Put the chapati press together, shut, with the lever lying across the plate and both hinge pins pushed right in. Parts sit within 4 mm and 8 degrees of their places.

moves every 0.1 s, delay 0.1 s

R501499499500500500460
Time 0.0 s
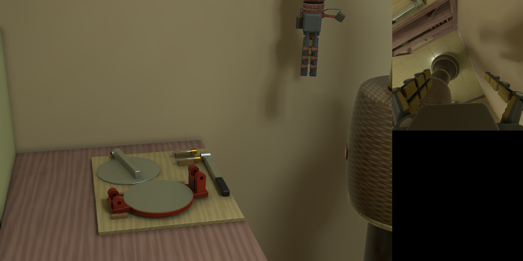C521 R588619684500600500520500598132e626464638

R497499498500500500460
R491501496500500500460
R483503493500501500500
R475506489500503500460
R465507486500506501460
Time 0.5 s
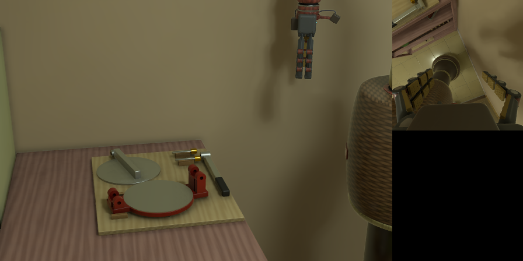C521 R583620683501600500521500598121e623465639

R456509483500508501460
R452511481500510501460
R449511481500510501460
R449511481500510501460
R449511481500510501460
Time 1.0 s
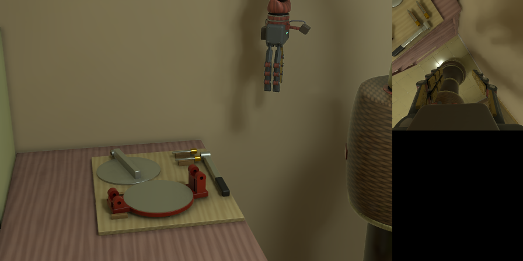C521 R557627674501600500537499593071e605471640

R450511481500510501467
R449511481499510502500
R449511481499510502500
R449511481500511501500
R449511481500511501500
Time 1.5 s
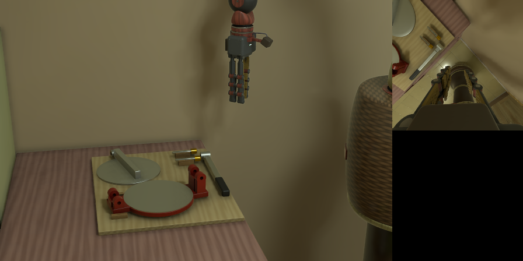C521 R530633665501600500554499584038e587480639

R449511481500510501500
R449511482499510501500
R449511482500510502500
R449511482500510502500
R450510482500510501500
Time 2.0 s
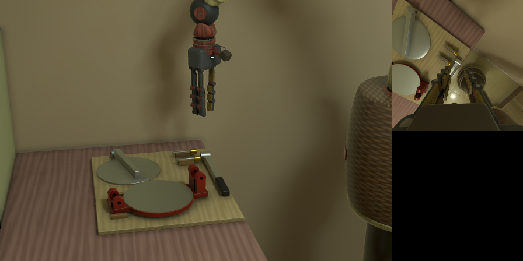C521 R506640656501600501567499575038e574490636

R450511482499511501500
R449511482500511501500
R450511483500510501500
R449511483500510502500
R451511483500510502500
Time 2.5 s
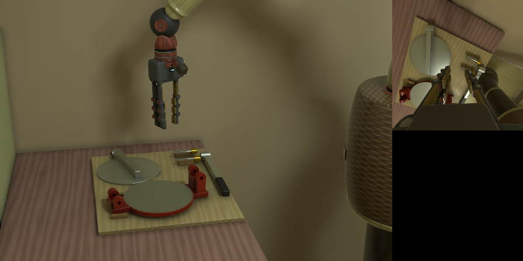C521 R479646647502600501579498561038e558505632

R451511483500510501500
R455513485500510501500
R462517487499509501500
R472518491499507502500
R482517494500504502500
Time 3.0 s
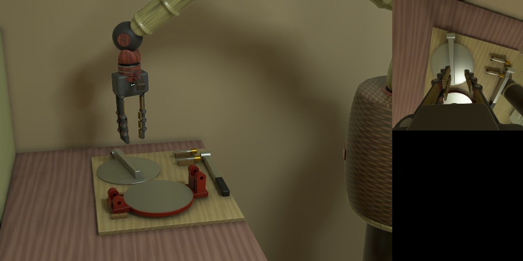C521 R456654639502600500589498547038e544526627

R491513498500502502500
R498509500500501501500
R501504501
R501501501
R501499501
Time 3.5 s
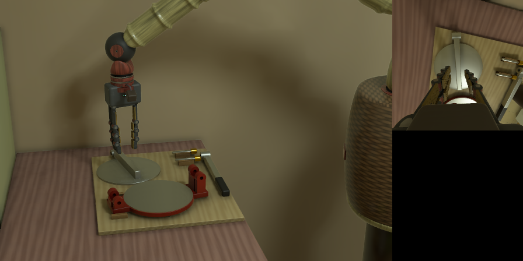C521 R452660638501600500590499544038e541535627

hold
hold
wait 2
R503496502
hold
hold
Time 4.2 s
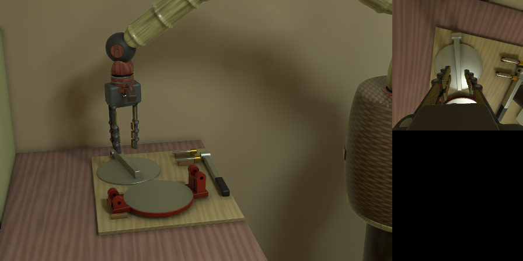C521 R452660638500600500590499544038e541535627

hold
hold
R502499500
R502503501
R503509502
R503516502
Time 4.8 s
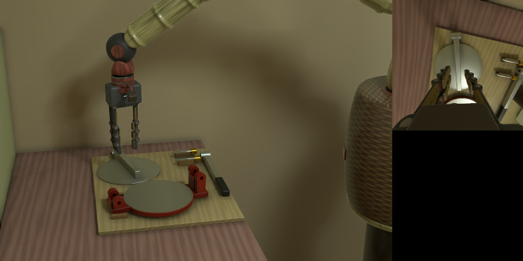C521 R452661638500600500590499544038e541535627

R502520502499499501500
R502520501
R502517501500500500462
R501510500
R501506500
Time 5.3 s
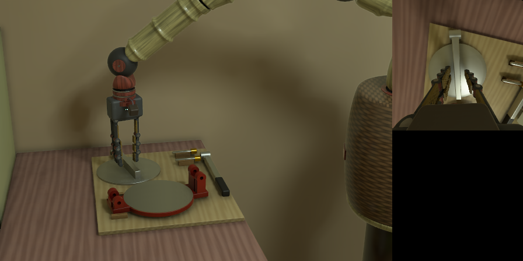C521 R452671639501600500590499544038e540542628

hold
hold
hold
hold
hold
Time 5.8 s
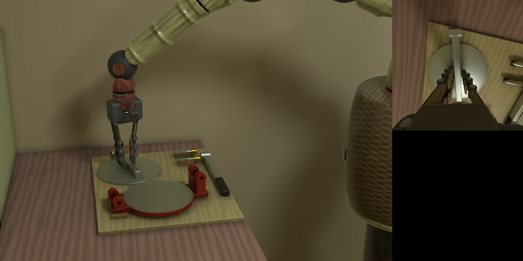C521 R452672639500600500590500544017e539544627

hold
hold
hold
R502493501
R502487500
R503483498500497500500
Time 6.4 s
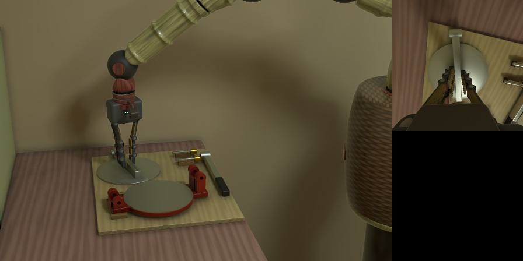C521 R452672639501600500590500544017e539543627

R503479494500494501500
R507478487500487500500
R510478480500480500500
R513481470500473500500
R517484463499467500500
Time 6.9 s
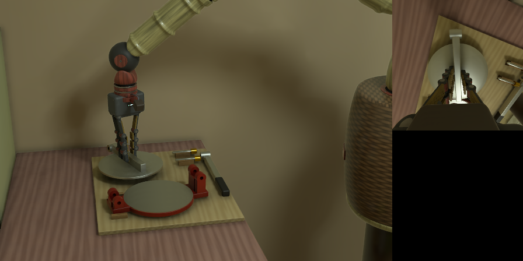C521 R454665634500600500580500559017e541535624

R519485458500464499500
R520485457500463499500
R520487457500463499500
R519487458499463500500
R518488460499465500500
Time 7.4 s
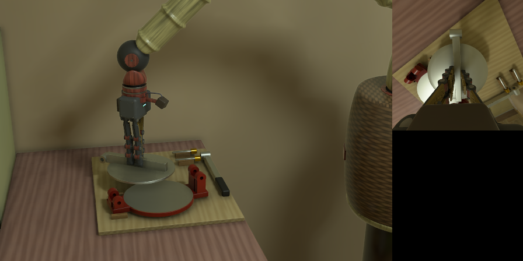C521 R463660612500600501530499596017e546523612

R517488463500467500500
R516490468500472499500
R513492473500476499500
R510494480499482500500
R508495485499487500500
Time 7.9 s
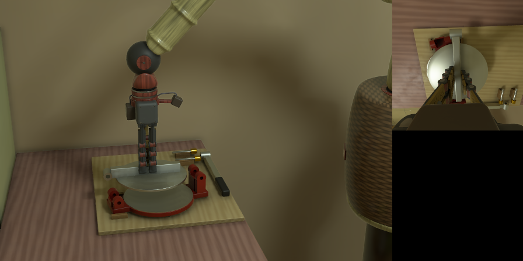C521 R471656594500600501475499597017e550517602

R507496489500493500500
R506497491500497500500
R504499494500499500500
R503499497
R502498499
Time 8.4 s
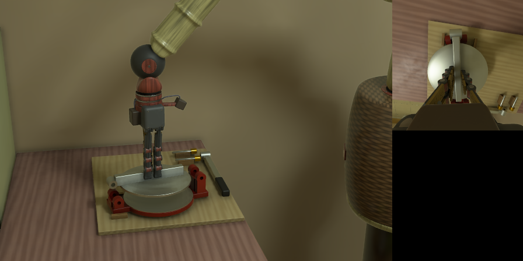C521 R473657587500600501462499593017e551516599

hold
hold
hold
R503498502
R505501503
R506503503500499500500
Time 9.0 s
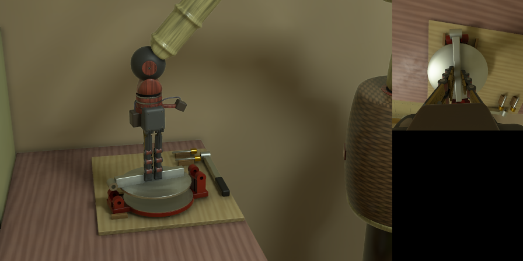C521 R474658587500600500462500593017e551516599

R505501503
R504499502
R503499502
R502499501
R502500501
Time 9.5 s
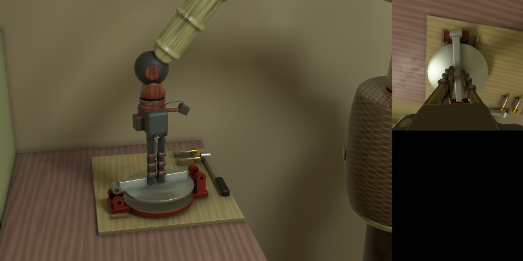C521 R475661588500600501461499592017e550517599

hold
hold
hold
hold
R501500500
R501504501
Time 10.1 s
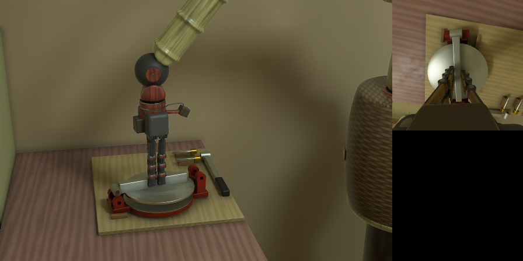C521 R476662588500600501461500592017e550518599

R501507501
R501506501
R502504501
R502503501500500500510
R502500501500500500509
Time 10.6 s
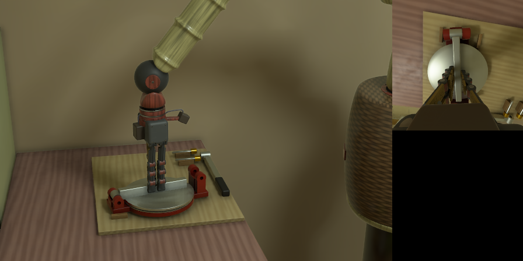C521 R475667588500600501461500592017e549521599

hold
hold
hold
hold
hold
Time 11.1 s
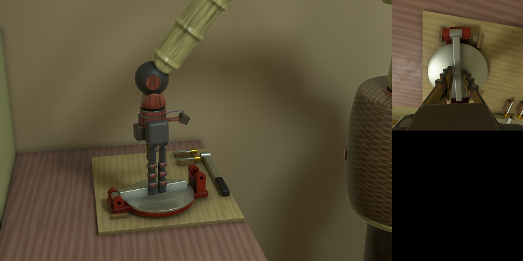C521 R476667588500600501461499592026e548522599

hold
hold
R502493501499500500510
R502486501
R503474502
